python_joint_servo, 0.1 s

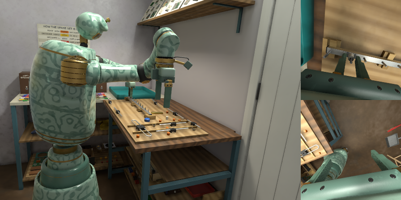R joints 97 -24 59 114 8 163 15, 412 -390 271, 0 0 -100, 0 -100 0, 110. L joints 117 86 -120 82 120 -91 32, 420 604 71, 0 0 -100, 18 -98 0, 25. Torso joints 250. Base. Camera 207 -1095 440, 22 95 -23, 98 -21 6
right.servo_j([1.698, -0.421, 1.034, 1.994, 0.132, 2.851, 0.264])
right.gripper.move(0.110)
left.servo_j([2.045, 1.499, -2.086, 1.427, 2.091, -1.583, 0.562])
left.gripper.move(0.025)
torso.move(0.250)
base.move(0.000, 0.000, 0.000)

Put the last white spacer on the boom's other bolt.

left.servo_j([2.049, 1.499, -2.082, 1.426, 2.095, -1.592, 0.565])
